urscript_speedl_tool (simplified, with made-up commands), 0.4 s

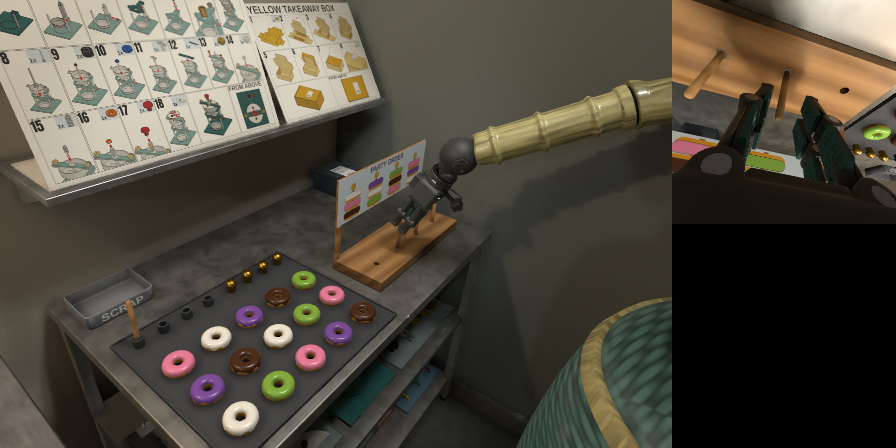R 199 526 961, -37 88 29, -63 -1 -78, 36. Base. Camera 647, 2 49 87, 100 -4 0

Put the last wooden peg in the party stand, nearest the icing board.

speedl(in_tool([0.003, 0.184, -0.057, 0.00, 0.00, 0.00]), a=5)
rq_move(174)
set_base([0.000, 0.000, 0.000])
